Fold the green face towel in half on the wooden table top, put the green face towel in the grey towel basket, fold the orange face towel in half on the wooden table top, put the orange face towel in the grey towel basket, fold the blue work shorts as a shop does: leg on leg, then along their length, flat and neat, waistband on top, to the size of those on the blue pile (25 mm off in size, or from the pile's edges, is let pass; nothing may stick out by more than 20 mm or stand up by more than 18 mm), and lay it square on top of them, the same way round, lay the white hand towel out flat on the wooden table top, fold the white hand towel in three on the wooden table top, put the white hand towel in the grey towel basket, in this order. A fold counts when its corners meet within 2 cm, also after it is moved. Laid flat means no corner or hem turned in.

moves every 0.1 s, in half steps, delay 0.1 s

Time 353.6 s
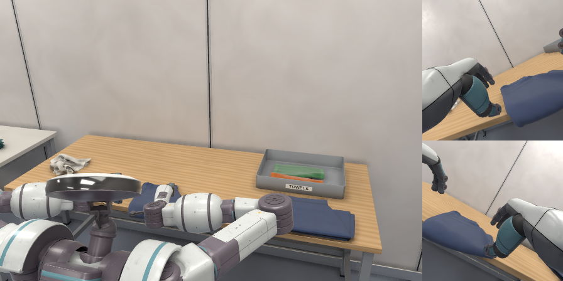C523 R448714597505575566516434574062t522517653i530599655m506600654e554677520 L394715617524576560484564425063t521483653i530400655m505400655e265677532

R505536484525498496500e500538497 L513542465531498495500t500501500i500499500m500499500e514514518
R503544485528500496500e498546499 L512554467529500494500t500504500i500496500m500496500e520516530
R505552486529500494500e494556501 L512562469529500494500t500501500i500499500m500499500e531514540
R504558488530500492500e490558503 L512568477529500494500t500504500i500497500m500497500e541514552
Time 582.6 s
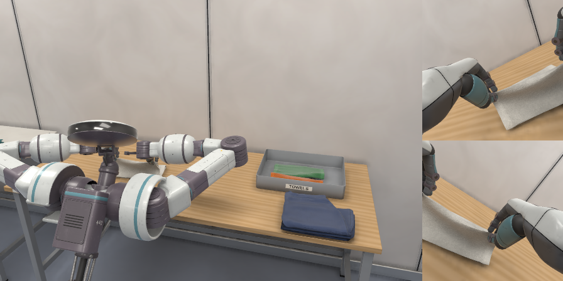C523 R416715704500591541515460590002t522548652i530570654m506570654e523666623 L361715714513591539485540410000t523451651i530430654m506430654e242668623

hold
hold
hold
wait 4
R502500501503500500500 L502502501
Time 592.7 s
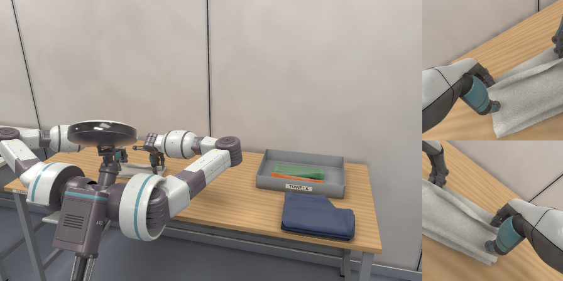C523 R419734714497600503516498599040t522528653i530588654m506588654e517668628 L365736728506600501484502401045t521474653i530409654m506409654e259659643

R500488500 L500488503
R500486500 L499486502t500499500i500501500m500501500
R500488500 L499486502
R500490500t500501500i500499500m500499500 L500490500t500498500m500501500
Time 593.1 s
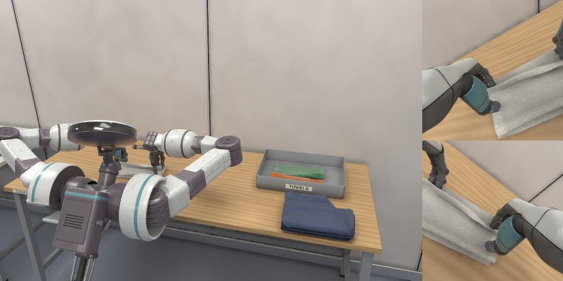C523 R419732714497600503516498599041t522527653i530588654m506588654e518667628 L365734728506600501484502401045t521475653i530409654m506410654e259658643

R498494499t500503500 L499494494
R500496497t500501500 L498498489t500494499i500503500m500502499
R499500494t500502500 L497500483t500497500i500502500m500503500
R499500492t500505499i500497499m500498499 L497500483t500499500i499500500m500501500
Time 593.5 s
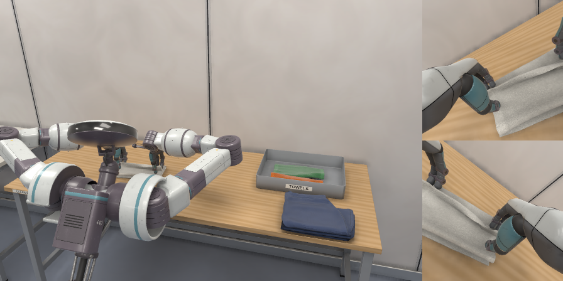C523 R419731713497600503516498599038t522529653i530587654m506588654e518667628 L364732727506600501484502401041t521473653i530411654m506411654e258658642

R499504492t499500500i500499500m500499500 L499502484t500496499i500502500m500502500
R498506493t500499500 L498506489t500498500m500502500
R500510497 L499510494i500501500m500501500
R500510500 L501512498t500495499i500503499m500502499
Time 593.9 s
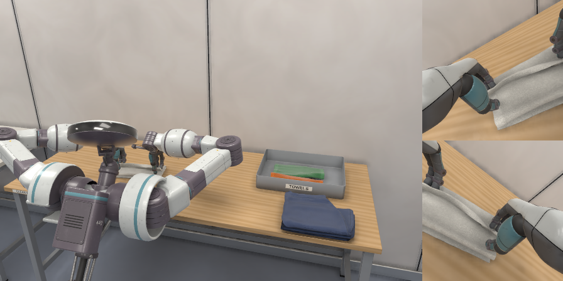C523 R419731712497600503516498599036t521531653i530586654m506587654e518667627 L364733724506600501484502401035t522468653i530413654m506413654e257658641

R500512500 L500512500t500500501i500502500m500502500
R500512500 L500512500t500498500m500501500e499512502
R501510498e496498502 L500512500t500494499i500504500m500502500
R500508500 L500510500t501488497i500507499m500504499
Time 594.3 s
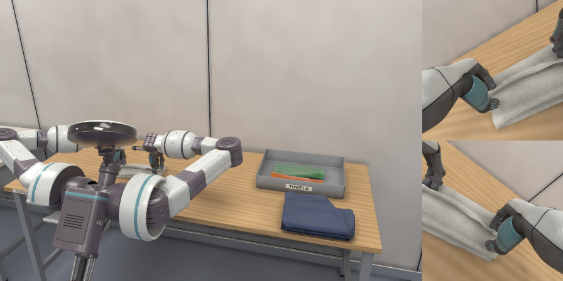C523 R419733712497600503516498599037t522530653i530587654m506587654e518669627 L364735724506600501484502401031t522467653i530415654m506415654e257659641

Lt501492498i500505499
Lt500498500i500502500m500502500
L500504500t499502501
Lt499504501i500499500m500500501
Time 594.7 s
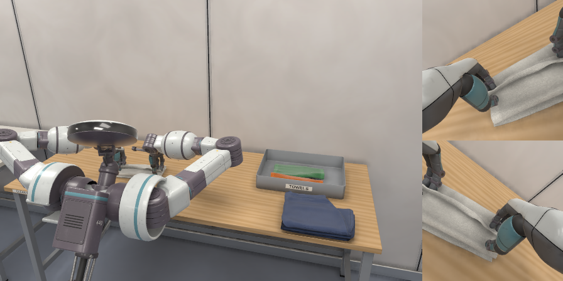C523 R419734712497600503516498599037t522530653i530586654m506587654e518668627 L364736724506600501484502401019t522459651i530420654m506418653e257660641

Rt499496501i500503501m500503501
R500504503 L500504503t500505501i500498501m500499501
R501504506i500504500m500504500 L501504506t500505501i500497501
R501504506t500494500i500505500m500506500 L501504508t500510501i500494501m500494501
R501504506t500497500i500502500m500503500 L501504508t500506501i500498500m500497501
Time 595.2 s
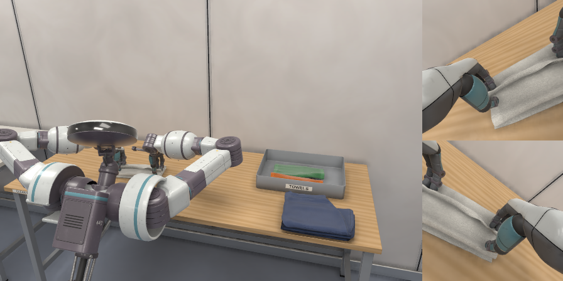C523 R419734712497600503516498599041t521528654i530588655m506588655e518668628 L364736724506600501484502401024t522463652i530418654m506418654e257660641

R502504507t500494500i500505500m500505500 L500504510t499509501i500495500m500494501
R502504507 L500502510t499505501i500499500m500497500
R501504506t500492500i500507500m500508500 L501502508t500508500i500496500m500493500
R501504506t499495500i499504500m500505501 L501504506t500505500i500499500m500496500
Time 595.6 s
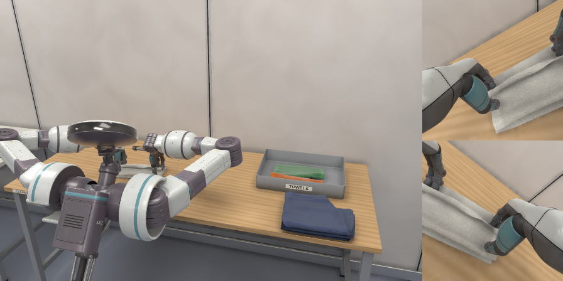C523 R419734713497600503516498599049t522523653i530593655m506593654e518668628 L364736726506600501484502401036t522470653i530413655m506414655e258660642

R501504506t499492500i499506500m501507501 L499504504t500507500i500496500m500494500
R501502506 L499502504i500498500m500499500
R501502506t500491500i500508500m501507500 Lt499509500i500495500m500497500
R501504506i501503500 L501502506t499506500i500498500m499500500
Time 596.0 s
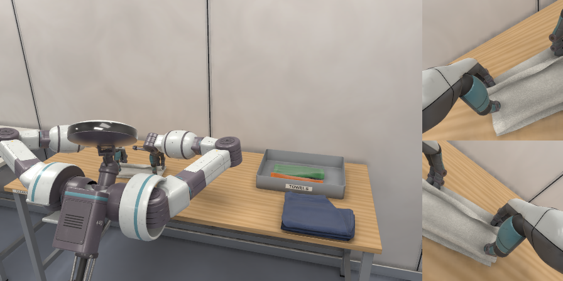C523 R419734714497600503516498599060t521518653i529599655m506599655e517668628 L364736727506600501484502401046t522475653i530410655m506408654e259659643

R501504506t500491499i501502500m499503499 Lt500509500i500495500m500496500
R501502506t500492499m499500500 L499502504t500506500i500498500m500498500
R501502506t500491499i500502500m499501500 L499502504t500508500i500495500m500495500
R501502506 L501502506t500505500i500498500m500498500
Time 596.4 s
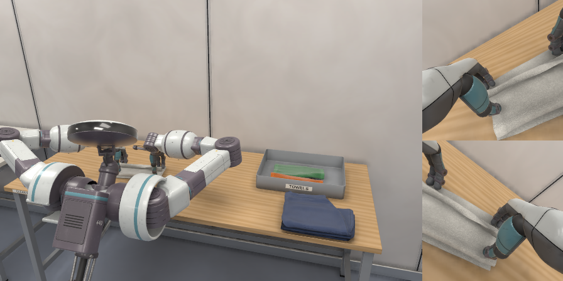C523 R420734715497600502516498599071t521512653i530602655m506603654e517669628 L364736728506600501484502401054t521481653i530407655m505406654e259659643

Rt500493500i500504500m500503500 Lt500508500i500495500m500495500
R502500504t500495500m500503500 L500502503t500505500i500497500m500498500
R501500506t500494500i500505500m500505500 L500502503t500507500i500493500m500495500
R501502506t500497500 L501502506t500504500i500494500m500498500
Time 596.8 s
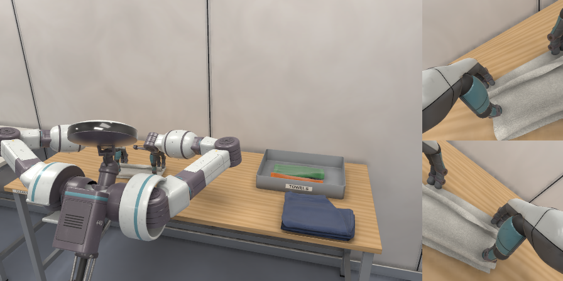C523 R420734716497600502516498599080t521505653i530605655m506605654e517669629 L364736729506600501484502401063t521487653i530404655m506402654e259659643

R501502506t500495500i500507500m500507500 L501502506t500506500i500491500m500495500
R502502507t500497500 L501502506t500503500m500498500
R501502508t500495500i500509499m500509500 L502502504t499505500i500490500m500496500
R501502508t500497500i500506499 L502502504t499503500m500498500
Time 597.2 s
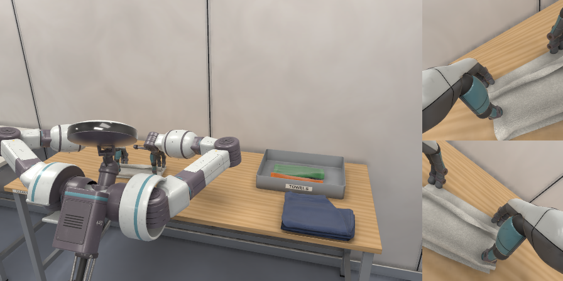C523 R420734717497600502516498599089t521501653i530611655m506610654e516669629 L364736730506600501484502401071t522490653i530399654m506398654e260659644

Rt500495500i500508499m500509500 L501502506t499505500i500490500m500496500
R501502506i500506500m500507500 L501502506i500499500
Rm500506500 Li500502500
Lt500501500i500504500
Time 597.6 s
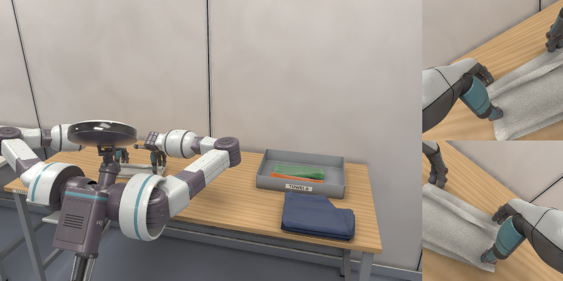C523 R420734718497600502516498599098t521498653i530617654m506617654e516669629 L365736730506600501484502401081t521493653i530389655m505395654e260659644

R500498500t500505501i500495501m501500500 L500498500t500500499
R500494500t500511501i500491501m500496500 L500494500t500499500
R500490500t501516501i500488501m500494500 L500490500t500498500i500501500
R500486500t501515501i500490501e497486500 L500486500
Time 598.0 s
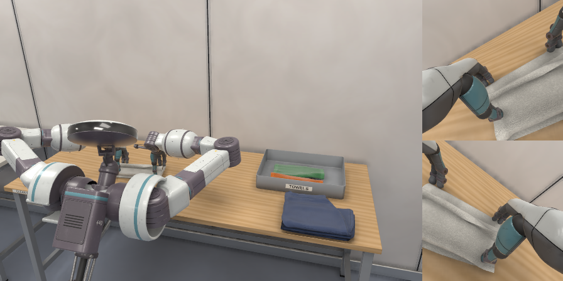C523 R420734719497600502516498599100t521499653i530618655m506619654e516669629 L365736731506600501484502401080t521494653i530393655m505394654e260658644

R500478500t500509500i500493500m500495500 L500478500t500498500
R500472500t500503500m500496500 L500472500t500498500
R500470500t499487499i500508499m500502500 L500468500
R500468500i500510499 L500468500
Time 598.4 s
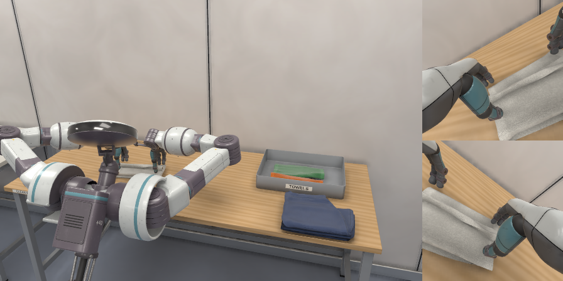C523 R420729719497600503516498599074t522515654i530605655m506612654e516666629 L365731731506600501484502401078t522492653i530393655m505394654e260657643

R500470500 L500470500
R500476500 L500476500e497500498
R500486500i500501500 L500488500
hold
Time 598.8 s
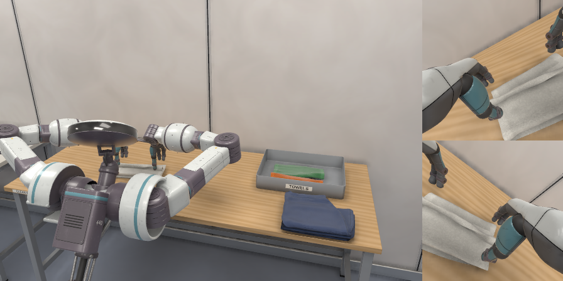C523 R420723719497600503516498599093t521501653i530615654m506615654e516664628 L365725730506600501484502401077t522491653i530393655m505394654e260656643

hold
L502500501
hold
hold
